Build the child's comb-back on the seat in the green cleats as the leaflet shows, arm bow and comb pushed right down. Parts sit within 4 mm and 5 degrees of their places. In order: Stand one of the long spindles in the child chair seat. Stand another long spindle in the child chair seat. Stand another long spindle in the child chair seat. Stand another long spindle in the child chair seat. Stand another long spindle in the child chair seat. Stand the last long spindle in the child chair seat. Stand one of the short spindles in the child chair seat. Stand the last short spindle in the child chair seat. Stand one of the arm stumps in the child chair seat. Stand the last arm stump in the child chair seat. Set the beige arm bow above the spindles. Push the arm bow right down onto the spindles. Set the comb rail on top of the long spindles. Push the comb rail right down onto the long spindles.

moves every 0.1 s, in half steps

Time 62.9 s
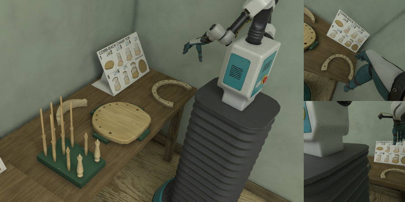C536 R586721672500600500424500565096t515488623i521606624m504606625r487607622l472604602e667625675

R498498496
hold
Ri501500500r500489501l500498501
Ri502500500m501500500r500458494l502476507
Ri502500500m502500500r502437467l506446496
Rm502500500r503449447l507439468
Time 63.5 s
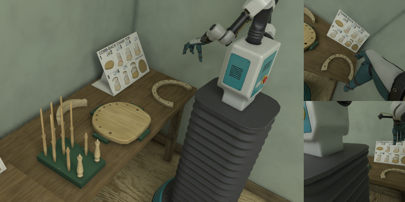C536 R586722671500600500424500565096t515488623i523605624m505606625r488550602l476562606e667625675

Rr502477457l505461455
Rl501489465
Rl500500486
Rr500500498l501500496
Rr500500498l501500498 B500502502
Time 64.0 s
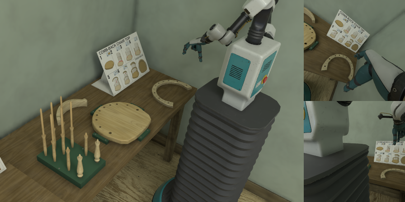C536 R586722671500600500424500565096t515488623i523606624m506606625r490539570l479538563e667625675

Rr500500498l501500498 B500508507
Rr500500498 B499517515
R493496494r500500498l500500499 B498526522
B498534530
Rr500501499l500501499 B497542536
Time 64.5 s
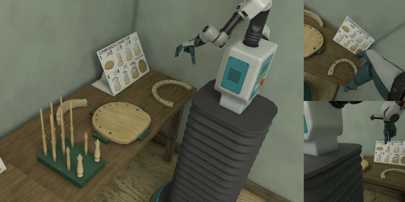C536 R571721659500600500419500559096t515488623i523606624m506606625r490539567l479538561e653624669

Rr500501499 B496549542
B496555548
B495559552
B494564556
B493567559
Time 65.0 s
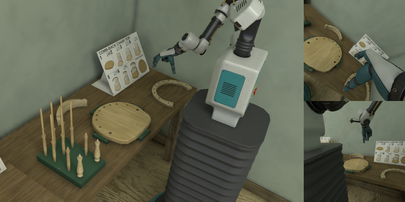C536 R538722624500600500410500544096t515488623i523606624m506606625r490540566l479539560e620624650

B494569561
B494569561
B494570561
B493569560
B494566558
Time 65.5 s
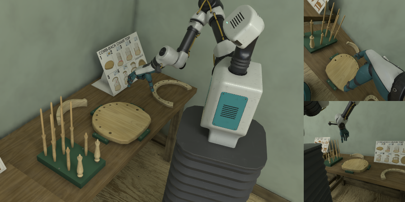C536 R509722574500600500403500523096t515488623i523606624m506606625r490540566l479539560e583625618

B494562555
B495557550
B495552546
B497545540
B497539534
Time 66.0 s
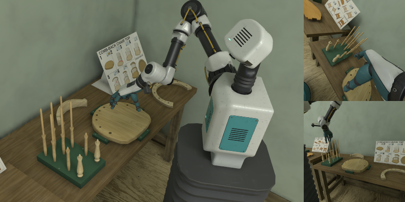C536 R494721532500600500400500507096t515488623i523606624m506606625r490540566l479539560e559625587

B498531526
B499521518
B500513511
hold
hold
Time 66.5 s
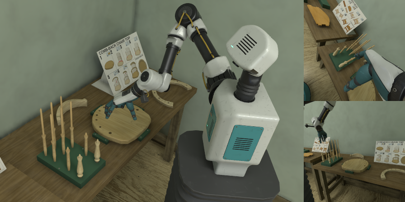C536 R491721520500600500400500502096t515488623i523606624m506606625r490540566l479539560e552625574

hold
hold
hold
hold
hold
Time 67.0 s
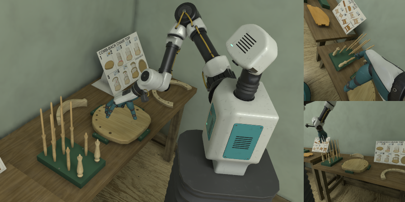C536 R491721520500600500400500502096t515488623i523606624m506606625r490540566l479539560e551624574

hold
hold
hold
R498496499
R493492504501502502500
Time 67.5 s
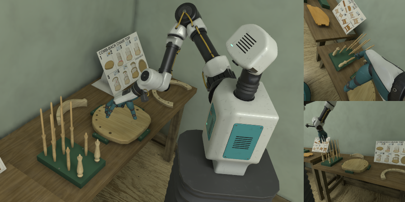C536 R491721521500600500400500502096t515488623i523606624m506606625r490540566l479539560e552625574

R485486510502502507500
R478482519503504511500
R473476530505506514500
R469472539505508514500
R465466546506510516500
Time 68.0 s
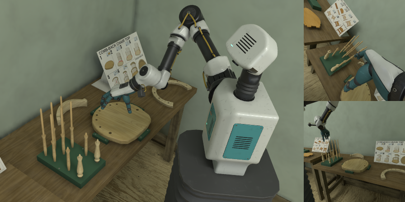C536 R484716528490599503401490507096t515488623i523606624m506606625r490540566l479539560e557628578

R462464554507512519500
R463462560507512519500
R465460569507514519500
R466458578509518519500
R471462583509520519500
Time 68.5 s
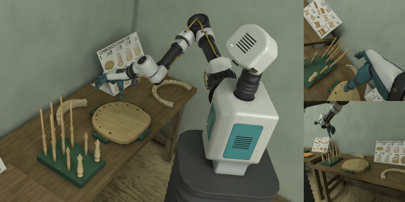C536 R474707546475596512405473518096t515488623i523606624m506606625r490540566l479539560e568639585

R476464587510522517500
R482470590508522515500
R488478590507524512500
R493486587504524509500
R498496582502524507500
